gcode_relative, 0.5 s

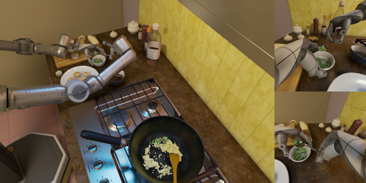R 776 -93 987, -28 33 -90, 74 68 2, 0, tips 18 40 122, 20 56 124, 7 47 71, -11 45 63. L 714 -30 942, 16 -63 -76, -99 -10 -12, 76, tips 11 -5 134, 26 -100 135, 6 -94 135, -11 -47 60. Camera 285 -993 1814, 40 52 -76, 79 -61 1

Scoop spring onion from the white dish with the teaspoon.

T1 G91 G1 X-2.2 Y1.9 Z1.0 A8.0 B8.8 C0.8 S0.4
T1 M100 (middle) -0.5 0.0 -1.1
T1 M100 (ring) 0.0 0.0 -1.1
T2 G91 G1 X0.0 Y0.0 Z0.0 A0.0 B0.0 C0.0 S60.6
